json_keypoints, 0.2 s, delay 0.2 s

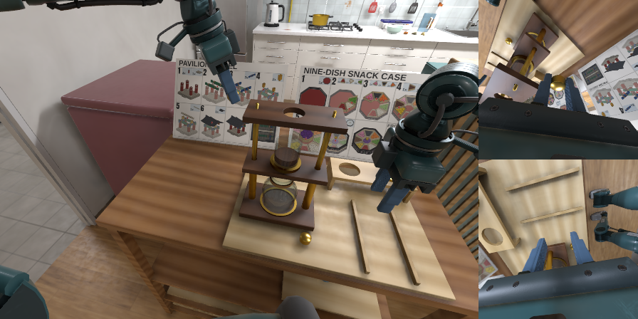R 441 -185 173, 0 0 -100, -100 0 0, 43. L 545 140 302, 17 -29 -94, 87 50 0, 25. Base. Camera 112 20 492, 75 18 -64, 23 -97 0
{"right": {"points": [440.9, -185.2, 292.6, 472.5, -185.0, 172.6, 409.6, -184.8, 172.5]}, "left": {"points": [524.6, 175.0, 415.2, 564.5, 150.8, 302.4, 525.9, 128.5, 302.3]}, "base": [0.0, 0.0, 0.000]}

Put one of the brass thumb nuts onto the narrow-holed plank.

{"right": {"points": [440.6, -185.1, 292.5, 472.3, -185.1, 172.6, 409.4, -184.8, 172.5]}, "left": {"points": [483.6, 124.4, 457.2, 512.3, 94.0, 344.2, 494.9, 84.1, 344.3]}, "base": [0.0, -0.1, 0.000]}
